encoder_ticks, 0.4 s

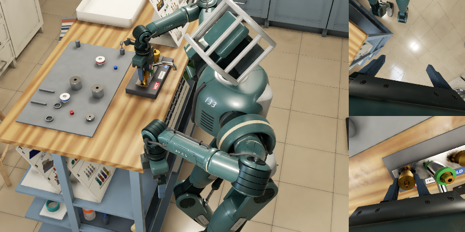R joints 85 112 -92 129 -93 83 55, 243 -458 83, 0 0 -100, -63 -78 0, 40. L joints -26 128 45 123 125 -83 53, 343 237 257, 0 0 -100, 0 100 0, 110. Torso joints 404. Base. Camera 529 1164 1485, -18 -68 -71, -97 25 0
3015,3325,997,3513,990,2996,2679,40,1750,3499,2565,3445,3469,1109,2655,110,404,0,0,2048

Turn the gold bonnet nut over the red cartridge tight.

3023,3326,989,3515,985,2993,3260,31,1750,3499,2564,3445,3467,1110,2655,110,405,0,0,2048
